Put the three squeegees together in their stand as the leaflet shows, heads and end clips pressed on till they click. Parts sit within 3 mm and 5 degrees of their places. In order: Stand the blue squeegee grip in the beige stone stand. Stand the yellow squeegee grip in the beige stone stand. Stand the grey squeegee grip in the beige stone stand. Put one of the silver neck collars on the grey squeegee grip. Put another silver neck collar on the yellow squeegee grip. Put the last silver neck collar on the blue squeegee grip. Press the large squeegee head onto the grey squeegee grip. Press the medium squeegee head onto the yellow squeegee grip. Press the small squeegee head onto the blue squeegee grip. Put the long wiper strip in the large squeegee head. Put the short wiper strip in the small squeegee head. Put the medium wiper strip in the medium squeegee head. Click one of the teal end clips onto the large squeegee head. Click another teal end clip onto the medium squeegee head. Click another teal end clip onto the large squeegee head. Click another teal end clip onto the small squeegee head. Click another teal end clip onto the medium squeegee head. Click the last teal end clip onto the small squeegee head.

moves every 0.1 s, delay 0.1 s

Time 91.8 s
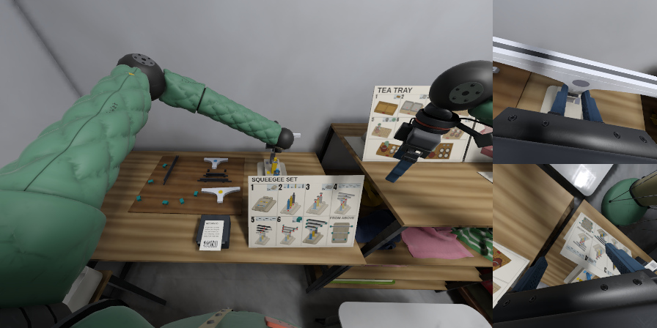C543 R606584333499600500434500425110e694545244 L539635427501571571600500498026e428534371

hold
hold
hold
hold
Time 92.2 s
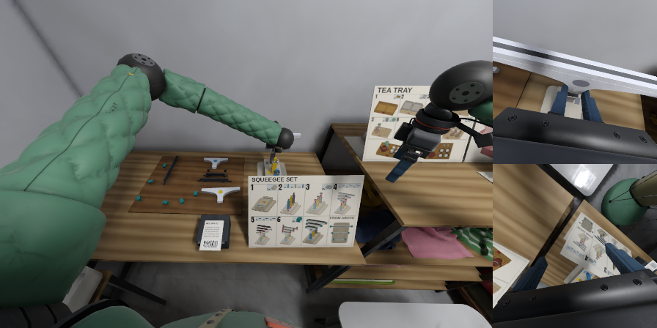C543 R606584333499600500434500425110e694545244 L539635427501571571600500498026e428534371

L498500498
L498501498
L499502499
L499502499
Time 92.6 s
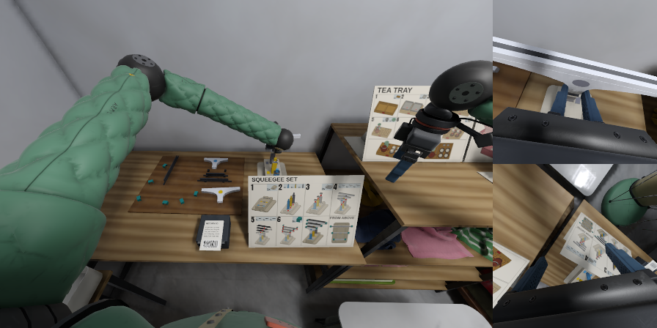C543 R606584333499600500434500425110e694545244 L538636427501571571600500498026e428535371

L499502499
L499503499
L499504499
L499504499
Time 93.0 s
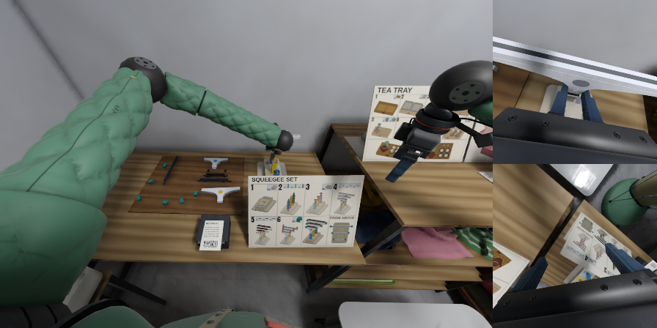C543 R606584333499600500434500425110e694545244 L539638427501571571600500498026e428536371

L499504499e506505501
L499505498
L499507498
L499507499
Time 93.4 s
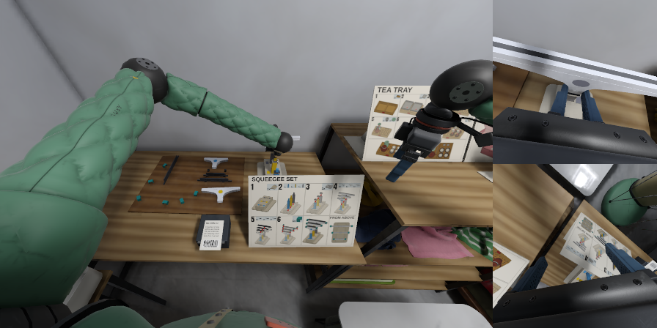C543 R606584333499600500434500425110e694545245 L539639427501570571600500498026e429537371

L498506499
L498508499
L499510499
L499512499
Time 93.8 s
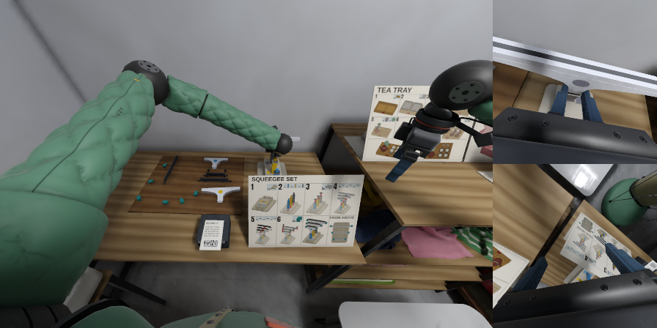C543 R606584333499600500434500425110e694545245 L539640427501569572600500498026e429538372

hold
L498505499
L498503499
L498501499e505503501
